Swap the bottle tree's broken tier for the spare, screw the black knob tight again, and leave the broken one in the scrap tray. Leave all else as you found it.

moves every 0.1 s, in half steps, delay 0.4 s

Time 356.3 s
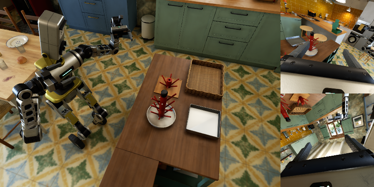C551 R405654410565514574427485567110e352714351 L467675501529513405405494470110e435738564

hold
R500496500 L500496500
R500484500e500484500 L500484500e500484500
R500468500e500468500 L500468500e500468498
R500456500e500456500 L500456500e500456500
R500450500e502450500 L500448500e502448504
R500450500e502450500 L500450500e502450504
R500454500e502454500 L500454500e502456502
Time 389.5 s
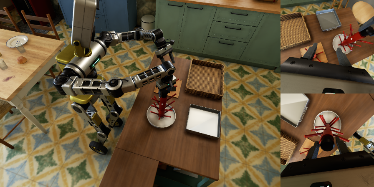C551 R532714417500600500406500466054e465670395 L546704470542578452425500434064e493697552

R500500500500608498500
R500500500500608498500
R500502500502610500500
R500500502502610500500
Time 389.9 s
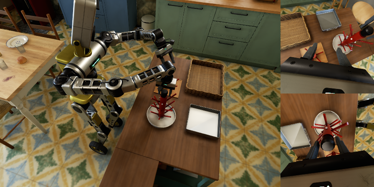C551 R532714417500600500417500556054e465670396 L546704470542578452425500434064e493697552

R500500502500610500500
R500500500500610500500
R500500498500610500500
R500500498500610500500
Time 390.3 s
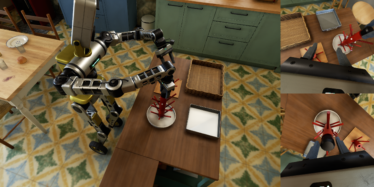C551 R532714417500600500475500597054e465670395 L546704470542578452425500434064e493697552

R500500500500608500500
R500500500500608500500
R500500500500610500500
R500500500500610500500
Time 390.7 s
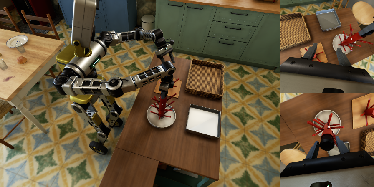C551 R532714417500600500555500583054e465670395 L546704470542578452425500434064e493697552

R498500500500610500500
R498500500500610500500
R500500500500602500478
R500500500500564500500
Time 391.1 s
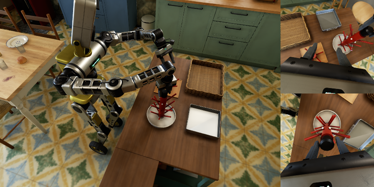C551 R532714417500600500600500505054e465670395 L546704470542578452425500434064e493697552

R500500500500516500500
R502500500500458500500
R502500500500412500500
R502500500500392500500
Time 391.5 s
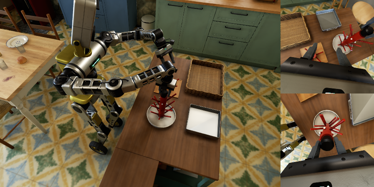C551 R532714417500600500586500449041e465670395 L546704470542578452425500434064e493697552

R502500500500390500500
R502500500500390500500
R502500500500388500500
R500500500500388500500
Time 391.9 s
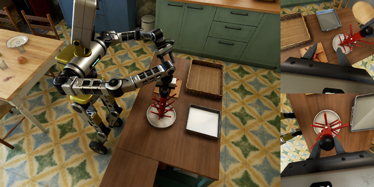C551 R532714417500600500600500500040e465670395 L546703470542578452425500434064e493697552

R500500500500390500500
R500500500500390500500
R500500500498390500500
R500500500498390500500
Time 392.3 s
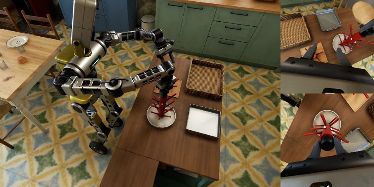C551 R532714417500600500567500574040e465670395 L546704470542578452425500434064e493697552

R500500498498390500500
R500500498498390500500
R500500498498390500500
R500500498498390500500
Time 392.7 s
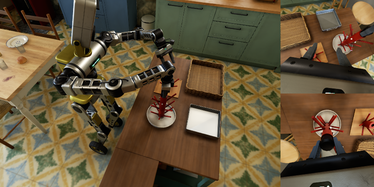C551 R532714417500600501490499600040e464670394 L546704470542578452425500434064e493697552

R500500498498390500500
R500498498498390500500
R500498498498390500500
R502496498498390500500
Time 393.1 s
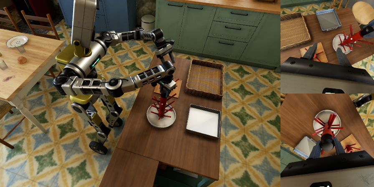C551 R532714418500600501420499560040e465670395 L546704470542578452425500434064e493697552

R502496498498390500500
R502494498498390498500
R502494498500390498500
R502494498500390498500
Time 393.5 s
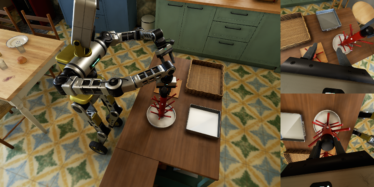C551 R532714418499600501402499481040e465670395 L546704470542578452425500434064e493697552

R502492498498390498500
R502492498500390498500
R502490498500398498500
R502490498500436498500
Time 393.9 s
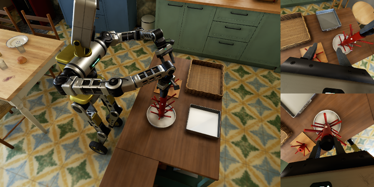C551 R532714418499600500449500414040e465669395 L546704470542578452425500434064e493697552

hold
R502500500
R502500500500500500500
hold
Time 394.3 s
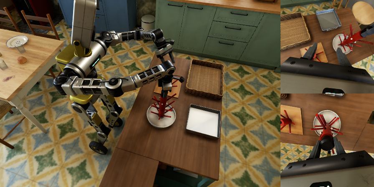C551 R532713417500600500515500401040e464669395 L546703470542578452425500434064e494697552

hold
R502496500
R502490500
R500480498
